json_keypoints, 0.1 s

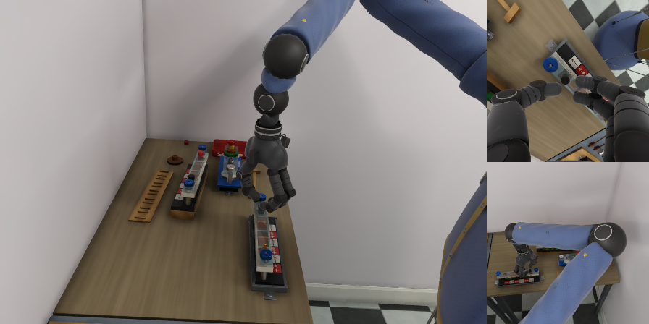R 583 -30 97, -2 0 -100, -96 27 2, 19, tips 0 -21 159, 15 21 160, -15 20 160. Base. Camera 265 726 611, 40 -80 -45, -87 -48 8
{"arm": {"points": [585.6, -29.9, 217.2, 601.7, -35.5, 96.9, 564.1, -24.9, 97.7], "thumb": [0.0, -21.5, 159.0], "index": [15.2, 20.5, 160.4], "middle": [-15.2, 19.6, 160.2]}, "base": [0.0, 0.0, 0.000]}

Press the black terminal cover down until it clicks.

{"arm": {"points": [571.5, -32.8, 218.2, 589.0, -38.8, 98.0, 551.1, -28.0, 98.4], "thumb": [0.0, -21.4, 159.0], "index": [15.2, 20.4, 160.8], "middle": [-15.2, 19.4, 159.7]}}
